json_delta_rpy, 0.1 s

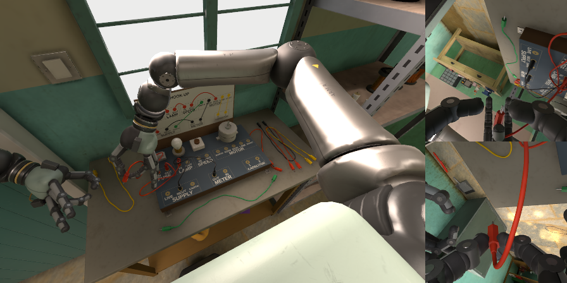R 448 90 236, -27 57 -77, -40 -80 -45, 5, tips 0 -15 144, 23 77 145, 0 8 145, -23 78 145. L 448 195 203, -44 -74 -51, 88 -24 -41, 23, tips 0 21 129, 23 -102 129, 0 -19 131, -23 -101 130. Base. Head -24 49. Camera 127 -31 660, 60 -27 -76, -41 -91 0

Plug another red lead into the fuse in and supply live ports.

{"right": {"position": {"x": -0.7, "y": -18.4, "z": -11.7}, "rotation": {"roll": -4.0, "pitch": -0.5, "yaw": -1.1}, "grip": 0.00}, "left": {"position": {"x": 3.7, "y": 4.3, "z": -3.1}, "rotation": {"roll": 3.0, "pitch": 1.2, "yaw": 2.4}}}
